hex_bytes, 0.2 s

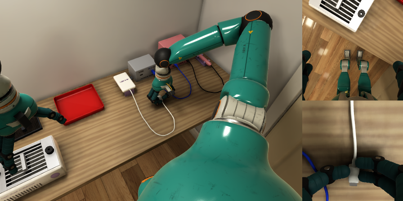R 46 710 594, 0 100 -1, -86 0 -50, 8, tips 0 -12 128, 12 12 130, -12 15 130. L -271 443 243, 0 100 0, 54 0 84, 126, tips 0 75 145, 12 -74 147, -12 -74 147. Base. Camera 1503, 0 77 64, 100 0 0

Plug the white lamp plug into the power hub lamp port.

71F8167048007FE7D4FFF800800800800800800800800800800800800800800800000800800800800800800800800800800800800
